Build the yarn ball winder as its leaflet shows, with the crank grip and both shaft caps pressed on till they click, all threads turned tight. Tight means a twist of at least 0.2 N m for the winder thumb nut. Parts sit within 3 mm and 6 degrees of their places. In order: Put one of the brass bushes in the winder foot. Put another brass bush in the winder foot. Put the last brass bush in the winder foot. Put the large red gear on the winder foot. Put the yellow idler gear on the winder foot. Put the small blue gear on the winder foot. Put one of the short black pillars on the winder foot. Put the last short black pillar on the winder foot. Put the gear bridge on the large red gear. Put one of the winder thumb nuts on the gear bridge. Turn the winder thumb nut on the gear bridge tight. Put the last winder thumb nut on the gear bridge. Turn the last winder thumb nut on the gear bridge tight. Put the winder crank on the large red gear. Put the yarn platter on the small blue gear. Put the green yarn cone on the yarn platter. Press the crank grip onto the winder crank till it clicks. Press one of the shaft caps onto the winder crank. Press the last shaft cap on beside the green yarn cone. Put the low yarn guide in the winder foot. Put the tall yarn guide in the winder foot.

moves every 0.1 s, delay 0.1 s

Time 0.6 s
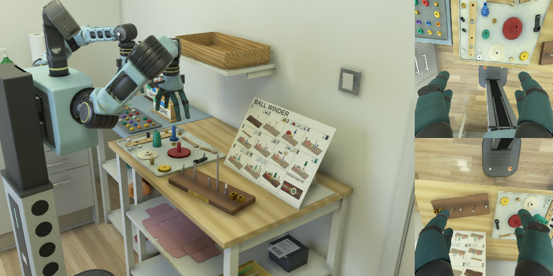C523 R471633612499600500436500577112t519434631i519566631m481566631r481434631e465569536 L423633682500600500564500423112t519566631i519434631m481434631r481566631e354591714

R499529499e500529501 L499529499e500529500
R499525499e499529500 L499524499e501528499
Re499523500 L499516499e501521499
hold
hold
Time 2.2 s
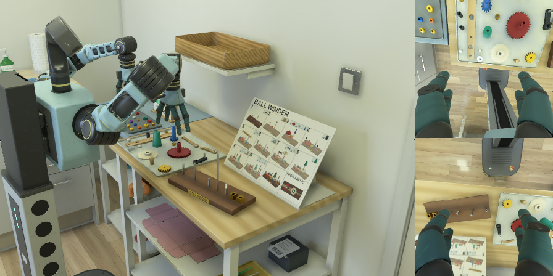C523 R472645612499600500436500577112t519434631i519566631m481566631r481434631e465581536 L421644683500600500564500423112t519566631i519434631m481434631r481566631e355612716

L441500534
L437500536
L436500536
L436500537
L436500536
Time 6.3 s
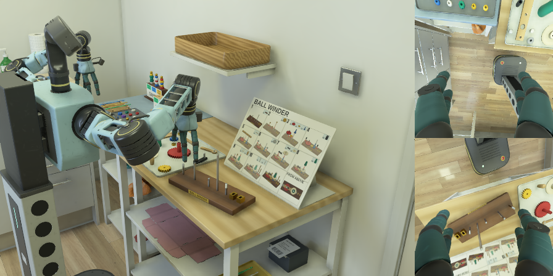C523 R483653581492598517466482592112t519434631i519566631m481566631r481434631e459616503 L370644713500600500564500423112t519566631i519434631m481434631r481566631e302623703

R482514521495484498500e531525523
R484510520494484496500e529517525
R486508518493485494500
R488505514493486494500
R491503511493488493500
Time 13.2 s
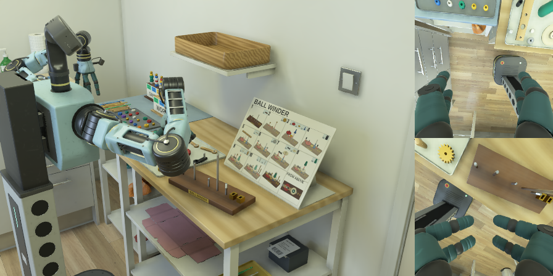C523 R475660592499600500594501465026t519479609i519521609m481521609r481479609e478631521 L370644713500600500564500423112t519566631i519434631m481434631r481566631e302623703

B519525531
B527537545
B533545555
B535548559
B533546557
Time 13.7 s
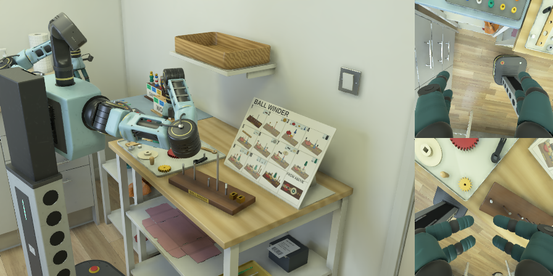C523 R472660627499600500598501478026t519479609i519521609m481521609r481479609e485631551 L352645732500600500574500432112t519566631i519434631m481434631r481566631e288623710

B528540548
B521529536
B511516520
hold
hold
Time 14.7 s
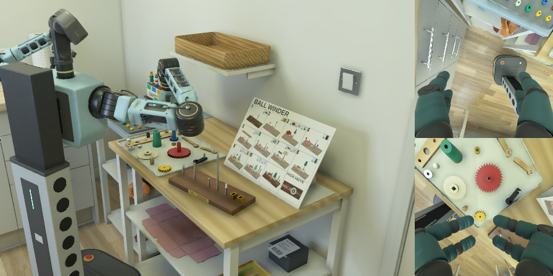C523 R465660658499600500600501491026t519479609i519521609m481521609r481479609e488631590 L332645747500600500582500443112t519566631i519434631m481434631r481566631e270623718

hold
hold
hold
R499500501
R497502510
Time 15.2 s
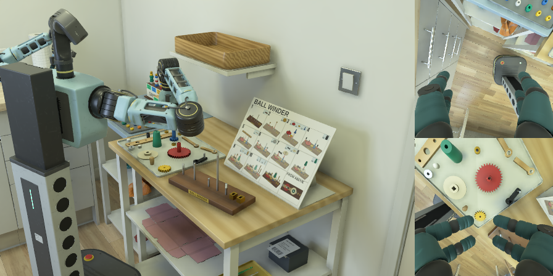C523 R465660658499600500600501491026t519479609i519521609m481521609r481479609e488631590 L332644747500600500582500443112t519566631i519434631m481434631r481566631e269623718

R495505523
R491511543e511513552
R488516561e510505567
R485521575e507495574
R483524582e501494578
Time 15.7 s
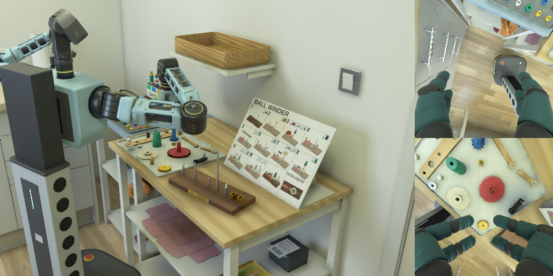C523 R463663671499600499600501491026t519479609i519521609m481521609r481479609e490635602 L332644747500600500582500443112t519566631i519434631m481434631r481566631e270623718

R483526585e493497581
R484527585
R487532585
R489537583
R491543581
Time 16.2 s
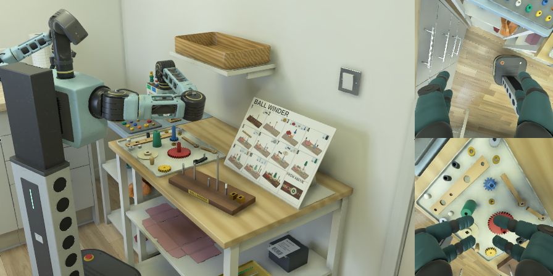C523 R457675706499600498600501491026t519479609i519521609m481521609r481479609e486635638 L332645747500600500582500443112t519566631i519434631m481434631r481566631e269623718

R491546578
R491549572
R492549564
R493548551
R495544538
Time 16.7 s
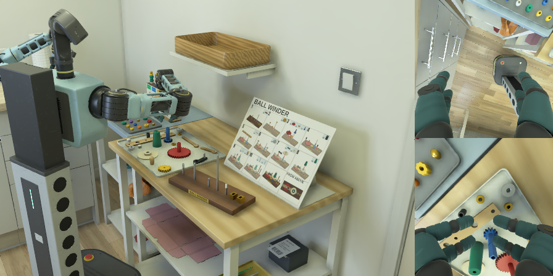C523 R454691731499600498600501491026t519479609i519521609m481521609r481479609e474639656 L332645747500600500582500443112t519566631i519434631m481434631r481566631e269623718

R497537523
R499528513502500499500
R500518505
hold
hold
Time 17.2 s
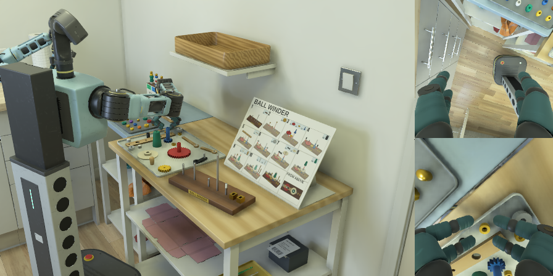C523 R453704739500600499600500491026t519479609i519521609m481521609r481479609e465644664 L332645747500600500582500443112t519566631i519434631m481434631r481566631e269623718

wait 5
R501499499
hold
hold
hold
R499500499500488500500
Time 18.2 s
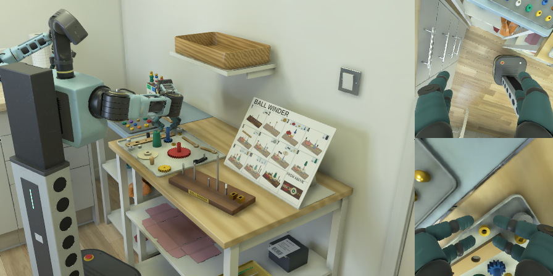C523 R453704739500600500600500491026t519479609i519521609m481521609r481479609e465644664 L332645747500600500582500443112t519566631i519434631m481434631r481566631e269623718

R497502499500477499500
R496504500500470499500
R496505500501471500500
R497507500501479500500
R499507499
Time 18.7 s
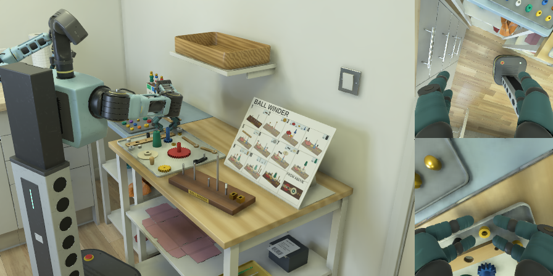C523 R452705740501600500599499516026t519479609i519521609m481521609r481479609e465644664 L332645747500600500582500443112t519566631i519434631m481434631r481566631e269623718

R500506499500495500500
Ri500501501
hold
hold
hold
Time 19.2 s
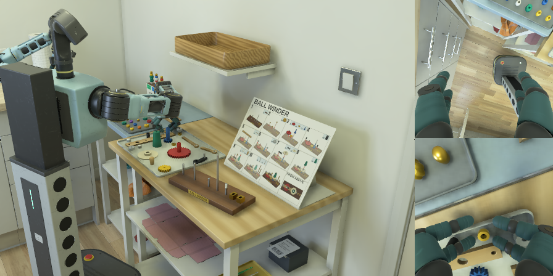C523 R452706740501600501597499526025t519479609i519520607m481521609r481479609e464644664 L332645747500600500582500443112t519566631i519434631m481434631r481566631e269623718

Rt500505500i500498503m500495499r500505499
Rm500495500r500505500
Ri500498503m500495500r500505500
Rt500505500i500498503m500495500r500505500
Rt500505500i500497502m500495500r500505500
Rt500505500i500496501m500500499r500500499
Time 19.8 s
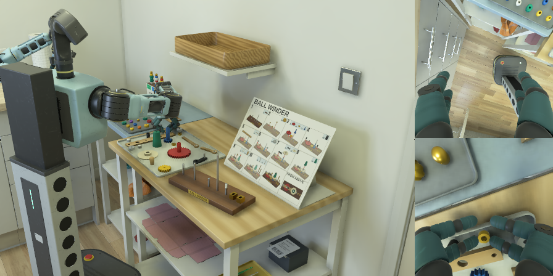C523 R452707740501600500597499526016t519484609i519516608m481516609r481484609e464644665 L332645747500600500582500443112t519566631i519434631m481434631r481566631e269623718

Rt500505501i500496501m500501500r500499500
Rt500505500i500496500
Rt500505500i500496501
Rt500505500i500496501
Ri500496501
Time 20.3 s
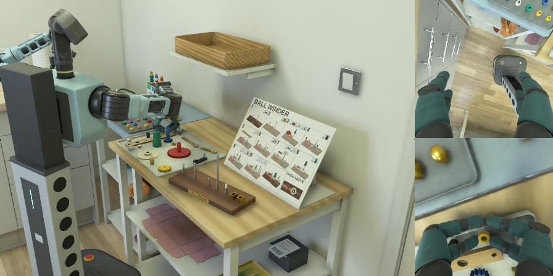C523 R452707740500600500597500526002t519492609i519511609m481516609r481484609e464644665 L332645747500600500582500443112t519566631i519434631m481434631r481566631e269623718

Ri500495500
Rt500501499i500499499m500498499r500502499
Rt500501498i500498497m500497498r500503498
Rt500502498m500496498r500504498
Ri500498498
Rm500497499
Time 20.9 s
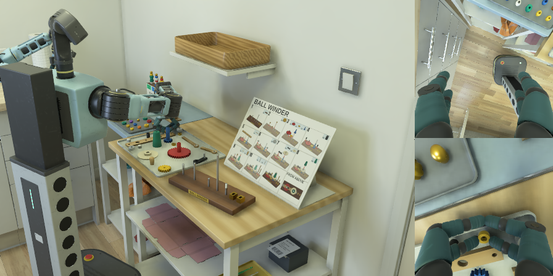C523 R452707740500600500597500526000t519495609i519508609m481515609r481485609e464644664 L332645747500600500582500443112t519566631i519434631m481434631r481566631e269623718

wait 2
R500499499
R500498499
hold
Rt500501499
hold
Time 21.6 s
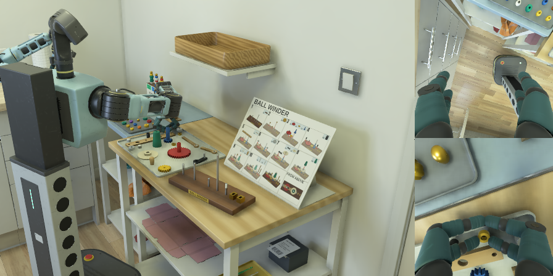C523 R452707740500600500597500526000t519495609i519508609m481514608r481486608e464644665 L332645747500600500582500443112t519566631i519434631m481434631r481566631e269623718

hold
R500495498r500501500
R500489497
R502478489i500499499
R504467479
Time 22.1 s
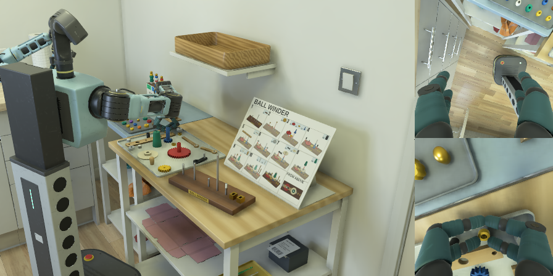C523 R452706740500600500597500526000t519495609i519508609m481513608r481487608e464644664 L332645747500600500582500443112t519566631i519434631m481434631r481566631e269623718

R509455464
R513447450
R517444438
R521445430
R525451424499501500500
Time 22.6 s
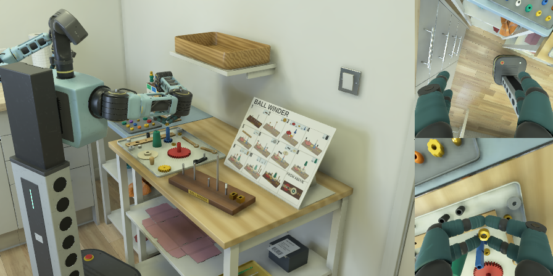C523 R455690727500600501597499526000t519495609i519508609m481513608r481487608e477638654 L332645747500600500582500443112t519566631i519434631m481434631r481566631e269623718

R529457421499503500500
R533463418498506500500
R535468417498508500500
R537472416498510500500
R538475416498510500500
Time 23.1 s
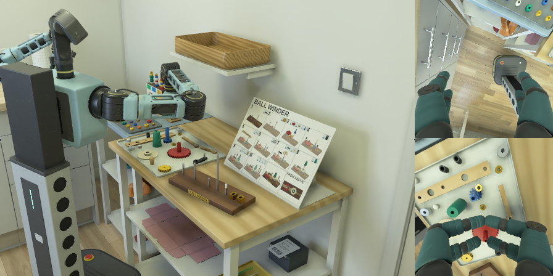C523 R467673696501600502598499520000t519495609i519508609m481512608r481488608e491632621 L332645747500600500582500443112t519566631i519434631m481434631r481566631e269623718

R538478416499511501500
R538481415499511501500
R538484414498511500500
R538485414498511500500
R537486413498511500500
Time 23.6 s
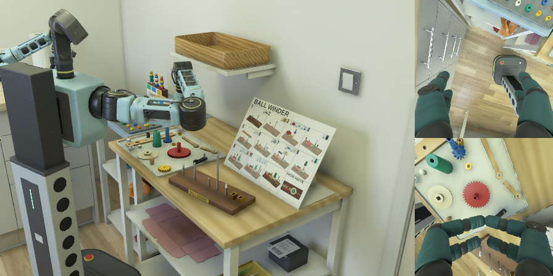C523 R480665668500600502600500508000t519495609i519508609m481512608r481488608e489629594 L332644747500600500582500443112t519566631i519434631m481434631r481566631e269623718

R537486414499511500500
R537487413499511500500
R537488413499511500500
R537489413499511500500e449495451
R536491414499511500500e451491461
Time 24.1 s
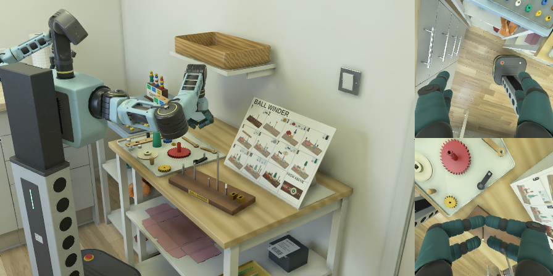C523 R494660636500600501600500494000t519495609i519508609m481512608r481488608e473624565 L332644746500600500582500443112t519566631i519434631m481434631r481566631e270623718

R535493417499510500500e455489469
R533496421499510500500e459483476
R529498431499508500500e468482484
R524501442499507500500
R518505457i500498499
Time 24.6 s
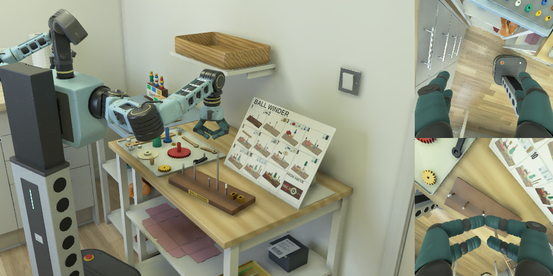C523 R508658604500600501598501481000t519495609i519508609m481512608r481488608e454618552 L332644746500600500582500443112t519566631i519434631m481434631r481566631e270623718

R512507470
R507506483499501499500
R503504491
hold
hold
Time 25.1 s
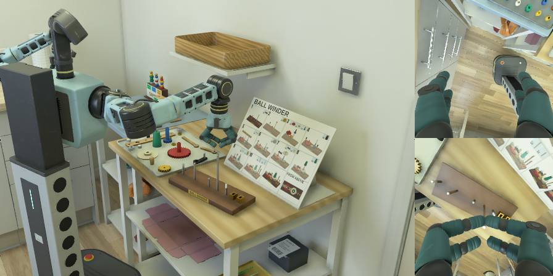C523 R512660595500600501597500478000t519495609i519508609m481512608r481488608e452617551 L332644746500600500582500443112t519566631i519434631m481434631r481566631e270623718

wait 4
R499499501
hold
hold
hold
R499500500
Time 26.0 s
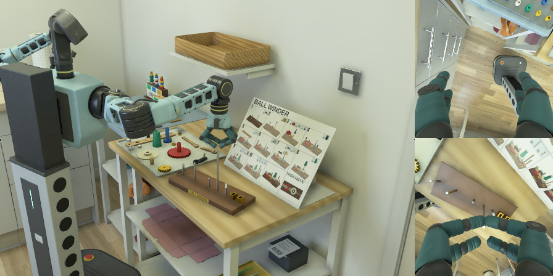C523 R512660595500600500597500478000t519495609i519508609m481512608r481488608e451617550 L332644746500600500582500443112t519566631i519434631m481434631r481566631e270623718

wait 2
R495502510t500499500i500500499m500501500r500499500
R491504522t500492501i500506500m500504501r500496501
R484508541t500486501i500512501m500507501r500493501
R478513557t500485500i500513501m500508501r500492501
R473517569
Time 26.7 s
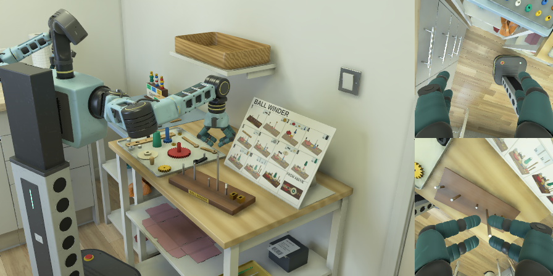C523 R510662602500600500597500478014t519485610i519515609m481517609r481483609e453617551 L332644746500600500582500443112t519566631i519434631m481434631r481566631e270623718

R470520577i500504499
R470521580t500499500i500501500
R471522582
R474523584500501500500t500501500
R476524585499503501500
